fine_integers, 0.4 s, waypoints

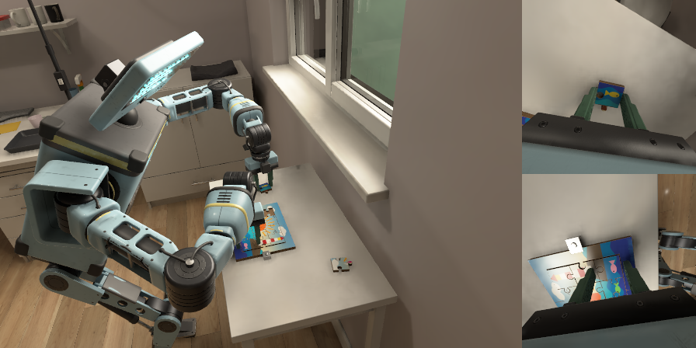R 442 -143 25, 1 -1 -100, -99 -17 -1, 51. L 502 156 18, 0 0 -100, 93 36 0, 43. Base. Camera 522 -898 743, -2 84 -54, 99 -4 -9
44206,-14294,2500,24032,-20200,164,5077,50241,15635,1810,17779,25900,5,4260,0,0,0

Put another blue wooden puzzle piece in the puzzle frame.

44201,-14295,3098,24030,-20192,160,4800,50246,15635,2510,17774,25902,0,3644,-5,-18,1
